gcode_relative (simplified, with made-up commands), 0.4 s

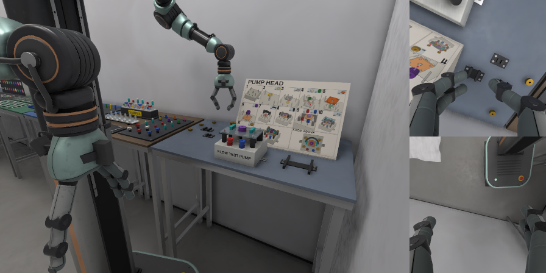R 182 -289 138, 0 0 -100, 0 100 0, 126, tips 0 -75 146, 12 74 147, -12 74 147. L 264 469 148, 0 0 -100, -100 -7 0, 32, tips 0 25 146, 12 -24 147, -12 -24 147. Base. Camera 412 -512 374, -22 91 -35, 97 23 -2

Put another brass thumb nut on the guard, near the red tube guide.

T2 G91 G1 X-34.9 Y79.3 Z-29.0 A0.3 B-0.1 C9.4 S32.5
